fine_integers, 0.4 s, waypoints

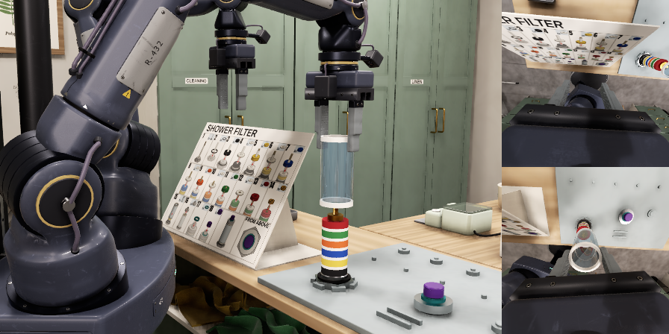R 460 59 266, 0 0 -100, 69 -73 0, 56. L 269 300 324, 0 0 -100, 58 -82 0, 59. Base. Camera 324 -890 365, -1 99 -15, 100 1 0
45970,5918,26567,29171,11626,-2,5580,26884,30031,32399,-29928,-9552,-22,5918,0,0,0

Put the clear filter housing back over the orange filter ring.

45769,6674,24455,28477,13369,64,4607,26841,29995,32415,-29921,-9549,-25,5918,0,-5,2
